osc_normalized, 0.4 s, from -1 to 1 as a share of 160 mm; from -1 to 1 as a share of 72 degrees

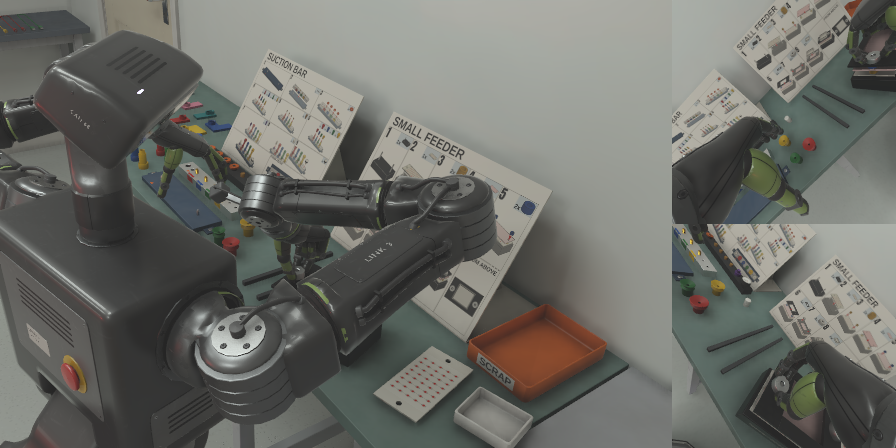R 382 51 907, 4 1 -100, 98 20 5, 18, tips 11 31 123, 24 64 125, 6 66 125, -10 43 56, -22 42 51. L 382 333 960, 1 0 -100, -91 42 -1, 96, tips 15 12 123, 21 -106 124, 4 -106 125, -13 -107 122, -28 -104 102. Base. Camera -315 -624 1563, 66 56 -50, 67 -75 5

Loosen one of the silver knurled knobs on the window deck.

[0.007, -0.002, 0.017, 0.008, 0.035, -0.494, 0.43, 0.040, -0.156, 0.041, 0.001, 0.123, 0.023, -0.005, 0.079, 0.016, 0.000, -0.008, 0.007, -0.002, -0.005, 0.011, 0.006, -0.006, -0.001, 0.000, 0.000, 0.000, -1.00, 0.000, 0.000, 0.000, 0.000, 0.000, 0.000, 0.000, 0.000, 0.000, 0.000, 0.000, 0.000, 0.000, 0.000, 0.000, 0.000, 0.000, -0.001]
